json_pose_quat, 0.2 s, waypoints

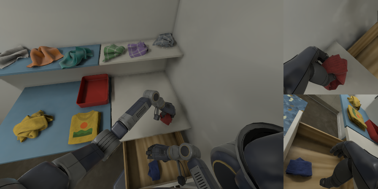R 184 -120 773, 0 0 -100, 34 94 0, 79, tips 15 0 124, 21 93 125, 4 94 125, -12 94 122, -28 95 107. L 394 -236 837, -1 -2 -100, 21 98 -2, 13, tips 16 -32 124, 21 -60 125, 4 -61 125, -13 -55 122, -28 -57 110. Base. Head -10 52. Camera 111 -19 1490, 60 -10 -79, -17 -98 0
{"right": {"position": [0.184, -0.120, 0.773], "rotation": [0.000, -0.172, -0.985, 0.000], "gripper": 0.079, "thumb": [0.015, 0.000, 0.124], "index": [0.021, 0.093, 0.125], "middle": [0.004, 0.094, 0.125], "ring": [-0.012, 0.094, 0.122], "little": [-0.028, 0.095, 0.107]}, "left": {"position": [0.394, -0.236, 0.837], "rotation": [0.002, -0.104, -0.995, 0.010], "gripper": 0.013, "thumb": [0.016, -0.032, 0.124], "index": [0.021, -0.060, 0.125], "middle": [0.004, -0.061, 0.125], "ring": [-0.013, -0.055, 0.122], "little": [-0.028, -0.057, 0.110]}, "base": [0.000, 0.000, 0.000], "head": [-0.174, 0.906]}

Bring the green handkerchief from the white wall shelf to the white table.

{"right": {"ring": [-0.012, 0.095, 0.122]}, "left": {"position": [0.394, -0.237, 0.836], "thumb": [0.016, -0.033, 0.124], "ring": [-0.013, -0.056, 0.122]}}
